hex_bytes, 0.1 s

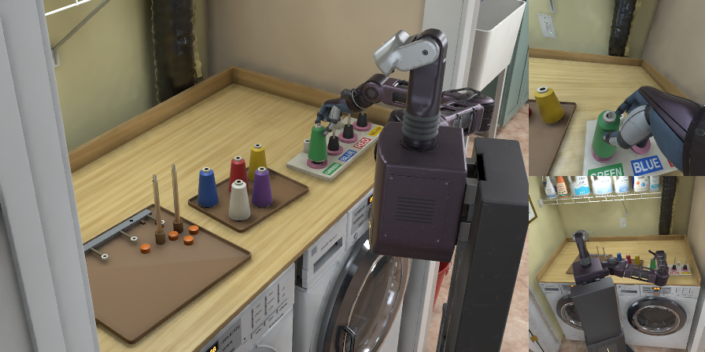R 154 927 1776, -47 86 -20, -43 -3 90, 18, tips 13 18 104, 12 59 105, 6 37 53, -8 36 47, -19 35 43. Base. Camera 1054, 0 52 85, 100 0 0

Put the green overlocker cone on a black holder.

7F27F981B800800800F70800800800800800800800800800800800800800800800800800800
